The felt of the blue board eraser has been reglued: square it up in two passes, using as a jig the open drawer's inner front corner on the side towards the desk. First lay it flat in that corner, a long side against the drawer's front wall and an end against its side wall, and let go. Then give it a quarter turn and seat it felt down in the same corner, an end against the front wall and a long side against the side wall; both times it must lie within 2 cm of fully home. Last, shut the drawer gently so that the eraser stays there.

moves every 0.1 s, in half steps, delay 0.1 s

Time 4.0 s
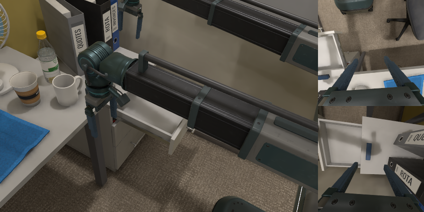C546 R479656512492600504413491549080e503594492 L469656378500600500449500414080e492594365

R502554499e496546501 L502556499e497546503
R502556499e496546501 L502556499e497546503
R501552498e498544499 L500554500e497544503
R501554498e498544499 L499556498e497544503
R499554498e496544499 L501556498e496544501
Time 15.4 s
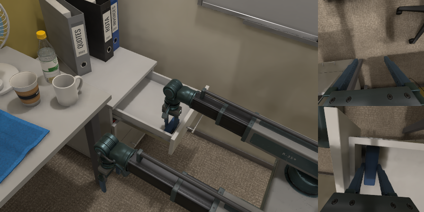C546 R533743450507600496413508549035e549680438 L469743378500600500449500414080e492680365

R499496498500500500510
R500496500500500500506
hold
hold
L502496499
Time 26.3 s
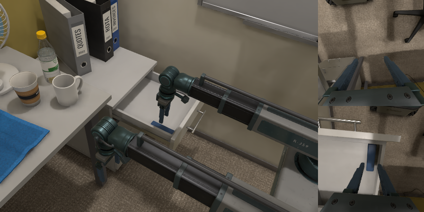C546 R522722448500600500450500413040e544659433 L469722378500600500449500414080e492659365

hold
R523498500501500502500
R550496500501500504500
R580496502502500506500
R597496505502500506500
R607496504504500505500
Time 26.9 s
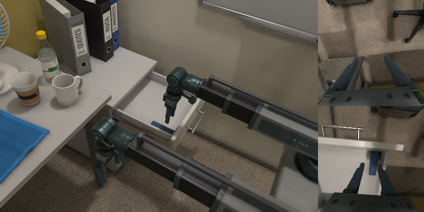C546 R532722448498600501450500413040e554660433 L469723378500600500449500414080e492660365

R603496503504500505500
R580496502503500503500
R551498502502500501500
R523498501
R509498502
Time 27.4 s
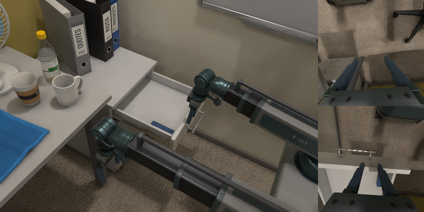C546 R554722448494600503450499413040e577660430 L469722378500600500449500414080e492660365

hold
hold
hold
R499502498 L502502499
R501514498e502518499 L502514499e499518502
R502530499e502532499 L500530500e499532502
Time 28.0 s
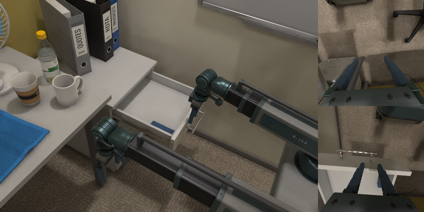C546 R555723449494600503450500413040e578660430 L469723378500600500449500414080e492660365

R502546499e501542502 L500546500e498542501
R500556500e499546502 L502554499e498546501
R500558500e498546501 L501558498e500546500
R500556500501500502500e500546500 L501556498e498546501
R501550498e502544499 L500550500e498544501
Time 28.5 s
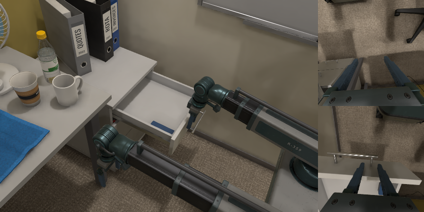C546 R555733449494600503450500413040e578671430 L469734378500600500449500414080e492671365

R502540499e504542499 L500540500e499542502
hold
hold
hold
hold
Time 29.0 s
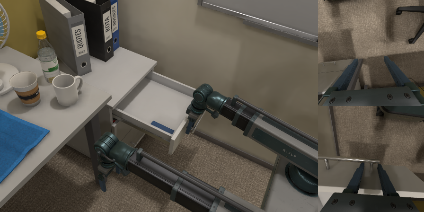C546 R555741449493600503450500413040e578679430 L469742378500600500449500414080e492679365

hold
R499498498500500500460
hold
hold
R502498499
hold
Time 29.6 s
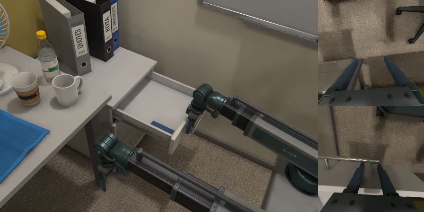C546 R555741449494600503450500413034e578678430 L469741378500600500449500414080e492678365

hold
hold
hold
R497498503
R490498507
R479498513
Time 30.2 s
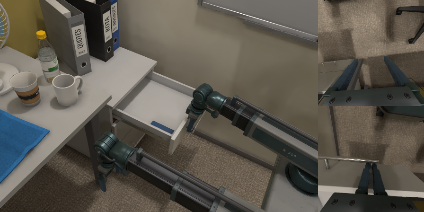C546 R554741449494600503450499413009e578679430 L469741378500600500449500414080e492679365

R470498517
R457498525
R446498530
R436498538 L502498499
R427498542502500499500
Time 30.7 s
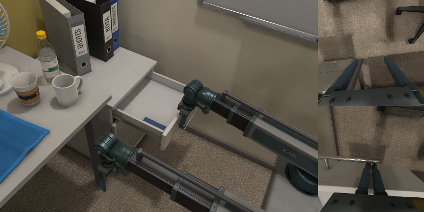C546 R544741455494600503450499413009e569678435 L469741378500600500449500414080e492678365

R418498547
R412498549
R412498549
R410498549
R410498549
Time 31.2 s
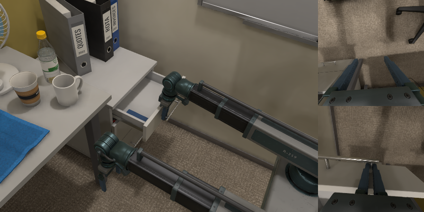C546 R522741467495600503451500413009e548678447 L469741378500600500449500414080e492678365

R410498549
R415498546
R424498541
R433498536
R441498532
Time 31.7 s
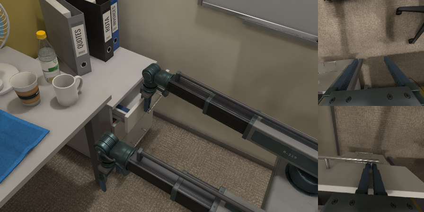C546 R501741479495600503451500413009e526678460 L469741378500600500449500414080e492678365

R450498527
R458498521
R467498516
R472498512
R478498511
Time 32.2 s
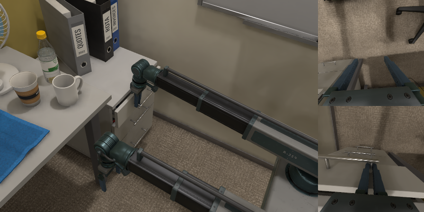C546 R490741485495600504451501413009e514678467 L469741378500600500449500414080e492678365

R481498508
R485498506
R487498506
R490498503
R492498502
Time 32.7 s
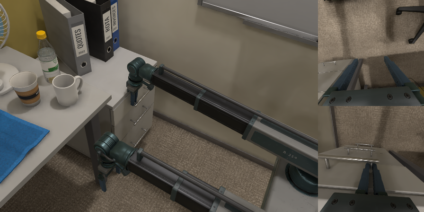C546 R486741488495600504451501413009e509678470 L469741378500600500449500414080e492678365

hold
hold
R500498500500500500500 L500498500
hold
hold
hold
R500498500500500500515
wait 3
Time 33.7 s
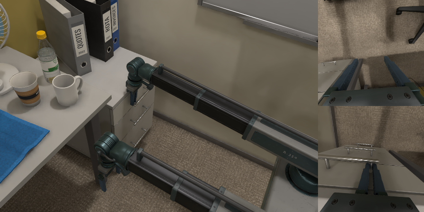C546 R485741488495600504451501413009e509678470 L469741378500600500449500414080e492678365

hold
hold
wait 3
R502488499e500492500 L500488500e497492503
R502474499e500478500 L500476500e497478503
R502464499e500468500 L502464499e498468501
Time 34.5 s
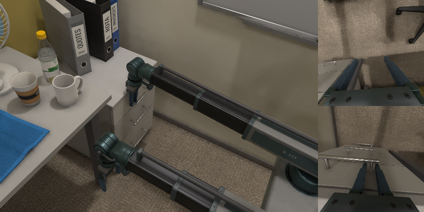C546 R485741488495600504451501413024e509678470 L469741378500600500449500414080e492678365

R500464500e500470500 L501466498e498470501
R500478500e498482501 L501478498e498482501
hold
L500498500
hold
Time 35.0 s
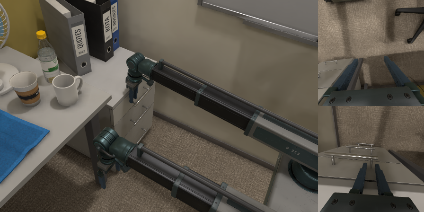C546 R485735488495600504451501413024e509672470 L469735378500600500449500414080e492672365

hold
R527496484501500502540
R552494470501500502540
R564494462501500502540
R557496467498500501540
R537496479498500501540
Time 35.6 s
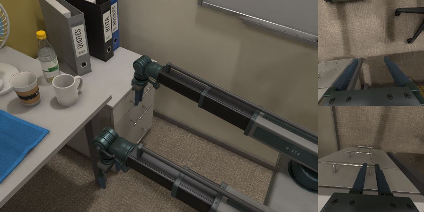C546 R494735483494600504451500413024e518673465 L469735378500600500449500414080e492673365

R515496494500500500540
R502496499502500499529
hold
hold
R500496500
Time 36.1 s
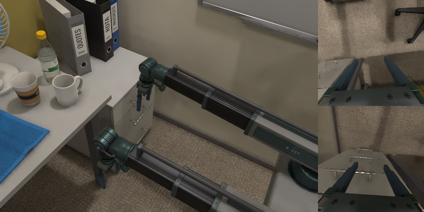C546 R498735481494600504450500413080e522673462 L469736378500600500449500414080e492673365

hold
hold
hold
hold
hold
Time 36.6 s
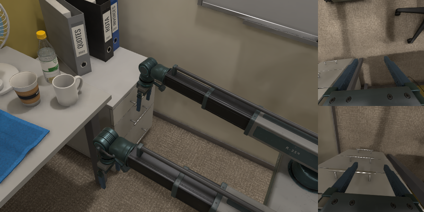C546 R498735481494600504450500413080e522673462 L469735378500600500449500414080e492673365

hold
hold
hold
hold
hold
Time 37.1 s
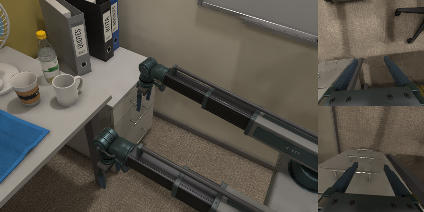C546 R498735481494600504450500413080e522673462 L469735378500600500449500414080e492673365

done
